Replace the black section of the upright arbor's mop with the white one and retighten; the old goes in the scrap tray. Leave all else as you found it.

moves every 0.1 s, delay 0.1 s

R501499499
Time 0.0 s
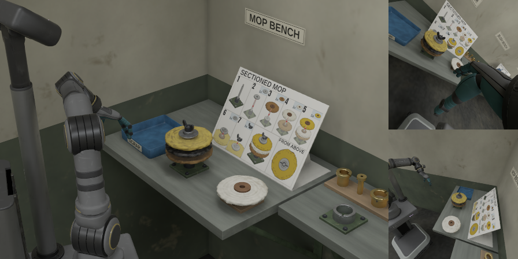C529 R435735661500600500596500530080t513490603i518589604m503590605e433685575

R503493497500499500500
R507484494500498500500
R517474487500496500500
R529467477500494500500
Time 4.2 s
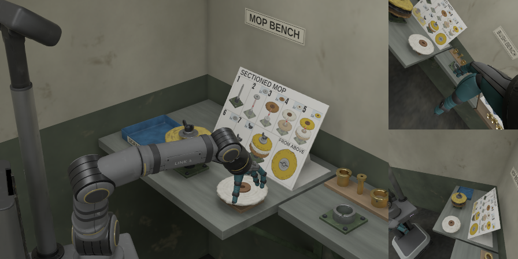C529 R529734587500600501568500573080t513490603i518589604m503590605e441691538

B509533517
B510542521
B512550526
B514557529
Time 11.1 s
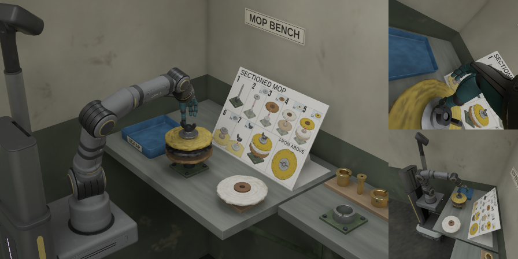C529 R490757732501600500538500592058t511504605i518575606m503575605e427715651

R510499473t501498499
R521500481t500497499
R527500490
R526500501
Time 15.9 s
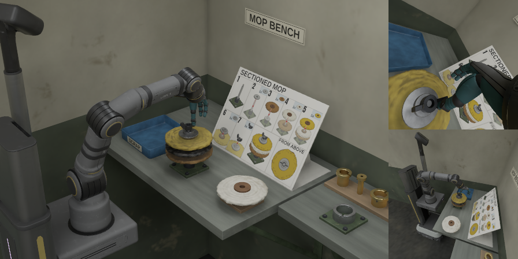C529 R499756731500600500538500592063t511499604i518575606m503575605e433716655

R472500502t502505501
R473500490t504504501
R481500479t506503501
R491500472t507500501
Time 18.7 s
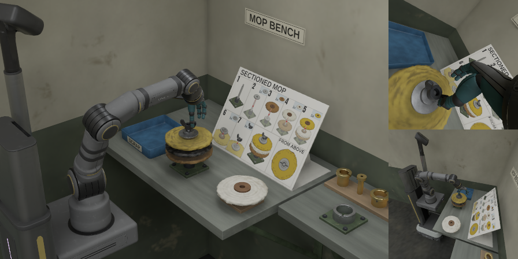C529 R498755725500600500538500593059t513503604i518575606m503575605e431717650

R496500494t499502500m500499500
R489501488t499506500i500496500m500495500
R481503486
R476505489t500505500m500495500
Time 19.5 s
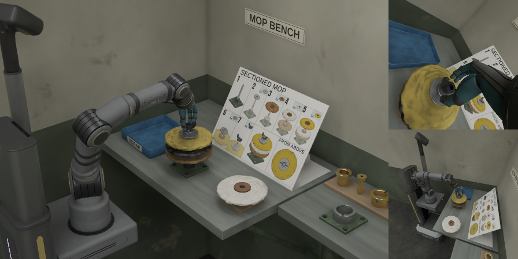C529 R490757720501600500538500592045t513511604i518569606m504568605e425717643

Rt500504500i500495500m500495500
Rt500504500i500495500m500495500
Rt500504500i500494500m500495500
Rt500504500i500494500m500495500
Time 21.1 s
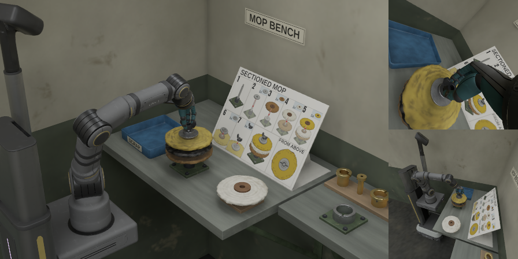C529 R490757720500600500535500594017t513523604i517552606m503554605e425718643

R501492500500491500500t500511497i500492497m500495498
R501485499
R502481491500499500500
R506481478500503500500
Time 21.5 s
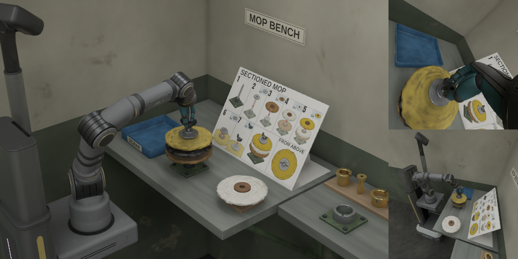C529 R490754720501600500525500597017t513522604i518551605m503553605e428719643

R510488462500505500500t501512497e495507483
R514496449500506500500t501514496i499492497m501495498
R516508441500506500500t501516495i499491497m501494498
R516518440500505500500i499490497
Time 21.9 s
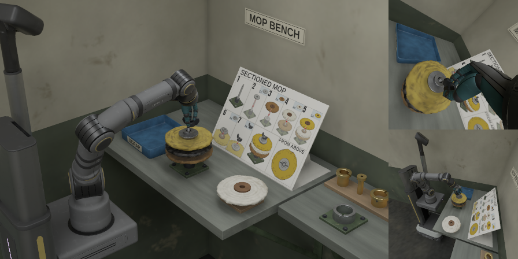C529 R493750710501600500529500596017t513522604i518551605m503553605e427720639

R515530444500505500500t501516495
R513540451499504501500
R511550461499504501500
R508558473499503500500
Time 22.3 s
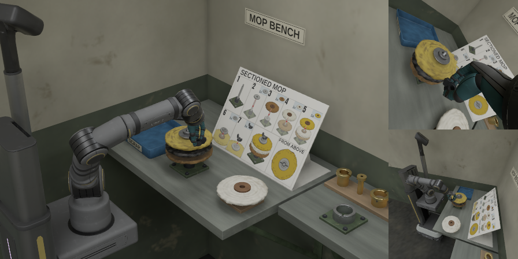C529 R498758690501600500535499594016t513523604i517551606m504553606e423725630

R505563484
R502565493500502500500
R501560497500501500500e506511489
R500550500e508510491
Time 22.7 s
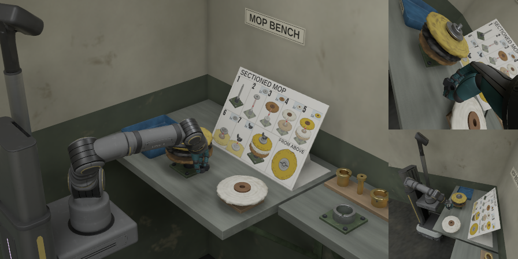C529 R500779683500600500538500593016t513523604i517551606m504554606e422729624

R500537500
R500526501
R500516501
R500509501
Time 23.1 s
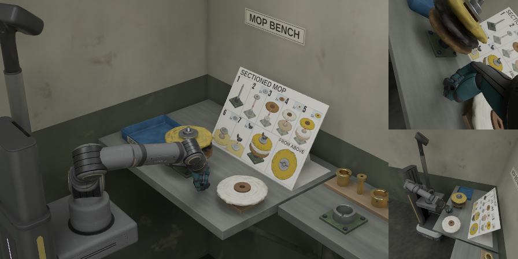C529 R500794683500600500538500592016t513523604i517551606m504554606e425732622

hold
hold
hold
R501499500t501512497i500492497m500495498
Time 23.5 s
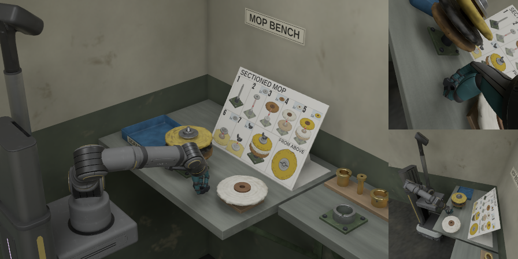C529 R500796683501600500538500592016t513523604i517551606m504554606e425732622

R501497500t500504499i500497499m500498499
R501494500t500499500i500501500m500501500
R500490500t500499500i500502500
R500480500t500499500i500502500m500502500
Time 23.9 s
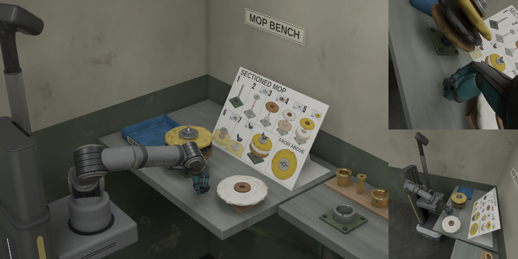C529 R500795683501600500538500592019t512522604i518552606m503554606e425732622

R500468501t500498500i500502500m500503500
R500453503t500495500i500507500m500506500
R499443507t500489500i500513500m500511500
R497437513t500485500i500517500m500514500
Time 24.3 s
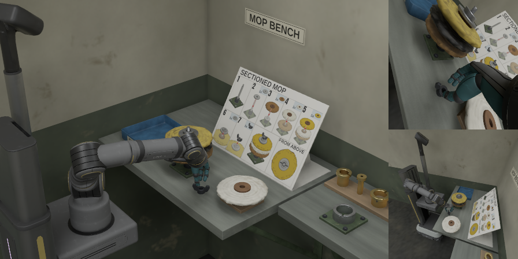C529 R500786683501600500538500592024t512519604i518555606m503558606e423730623

R495437520t500489500m500512500
R492441530
R490447539
R488456548
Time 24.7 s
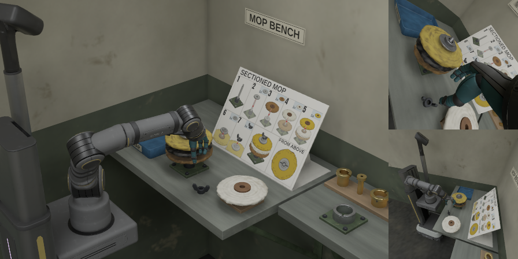C529 R499765689501600500538500592052t512506604i518571606m503572606e422726628

R486465554
R485478559e506486527
R485489559e506488527
R487502550e505491521
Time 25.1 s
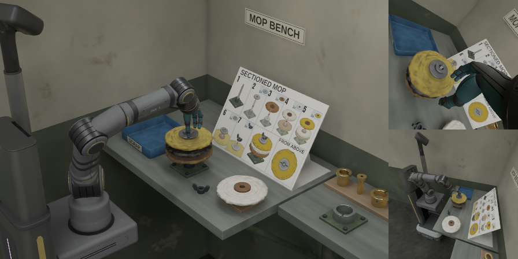C529 R494752706501600499538500592054t512506604i518572606m503573606e423720638

R491509536
R495509520
hold
R500502502
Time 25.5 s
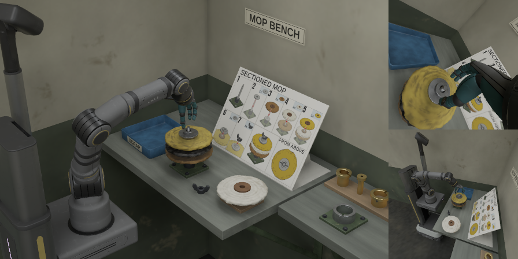C529 R490753720500600500538500592054t512506604i518572606m503573606e424717644

hold
hold
R501508500t500506500i500496500m500495500
R501516500
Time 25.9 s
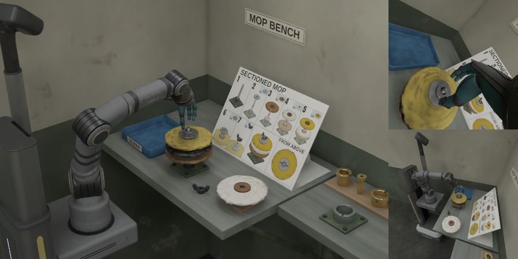C529 R490754720501600500538500592054t512506604i518572606m503573606e424717644

R501522500m500495500
R501521500t500505500i500496500m500494500
R501515500t500504500i500495499m500494499
Rt500504500m500494499
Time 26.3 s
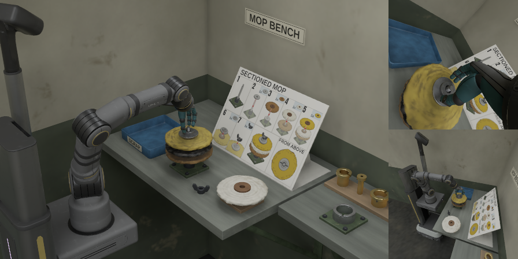C529 R490760720501600500538500592043t512511604i518568606m503567606e424717643

Rt500504500i500495500m500494500
Rt500504500i500496500
Rt500504500i500496500m500498500
Rt500501500i500495500m500501500
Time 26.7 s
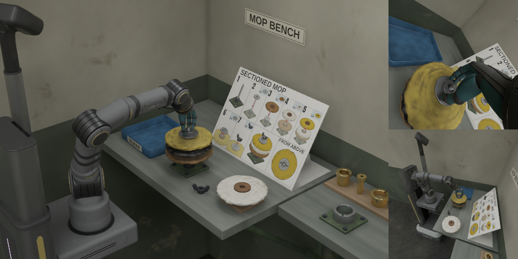C529 R490761720501600500538500592033t512515604i518562605m503561606e424717643

Rt500499500
Rt500503500i500499500m500498500
Rt501510498i500496499m500495499
Rt501516497i499493498m500494498
Rt502517496i499491498m500494498
Rt501517496i499490498m500493498
R501499500
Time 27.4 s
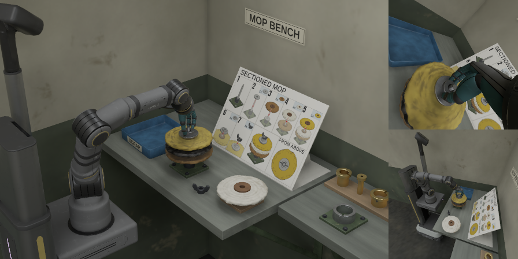C529 R490762720501600500538500592029t513517604i518559605m503560605e424718643

R501497500
R501491500t501514497i500492498
R501482500t501511498i500494499m501495499
R501475500t501513497i500493498m501494498
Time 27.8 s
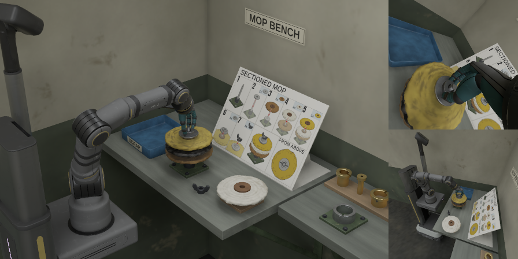C529 R490761720500600500538500592029t513518604i518558605m503560605e424718643

R502473499t500511498i500494499
R511477495m500494498
R526485487t500513497i499493498
R542495479t501515497i499492498m500493498e523503508
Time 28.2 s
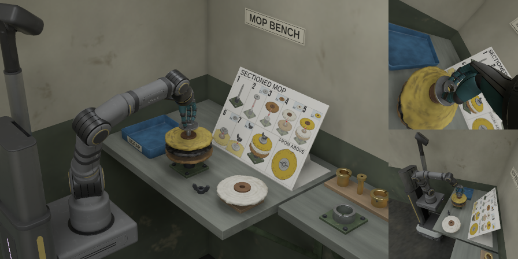C529 R491753720501600500538500592029t513517604i518558605m503560605e424717645

R554504474t501517496i499491497e533508504
R560512471
R561519470
R554525474
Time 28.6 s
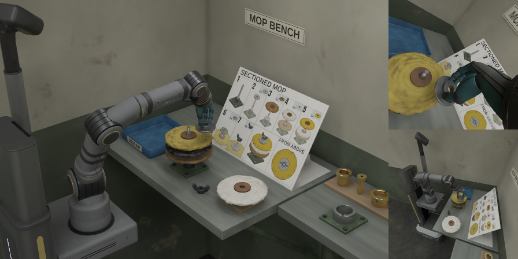C529 R507753712500600500538500593028t513518604i518558605m503560605e434719646

R541529480
R526536488
R513545494
R505555498
